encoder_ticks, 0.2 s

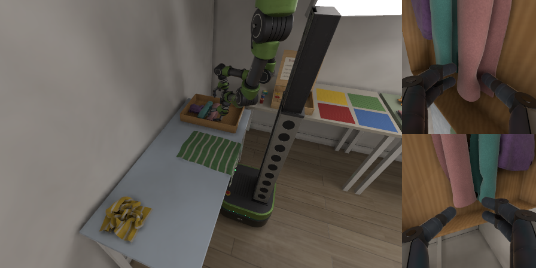R joints 12 -7 95 -5 -110 -13, 409 -295 927, 30 0 -95, 95 0 30, 38, tips 0 -28 145, 12 27 147, -12 27 146. L joints -57 9 58 -4 -65 59, 401 -114 844, 70 0 -72, -72 0 -70, 38, tips 0 28 145, 12 -27 146, -12 -27 146. Torso joints 844. Base. Camera 35 1084 1760, 27 -70 -66, -93 -36 0
2190,1972,3131,1989,794,1898,38,0,-28,145,12,27,147,-12,27,146,1396,2153,2706,2002,1310,2721,38,0,28,145,12,-27,146,-12,-27,146,844,0,0,2048

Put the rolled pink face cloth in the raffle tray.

2190,1973,3130,1989,794,1897,39,0,-27,145,12,28,146,-12,27,146,1412,2167,2681,2003,1323,2705,38,0,28,146,12,-27,146,-12,-27,146,844,0,0,2048
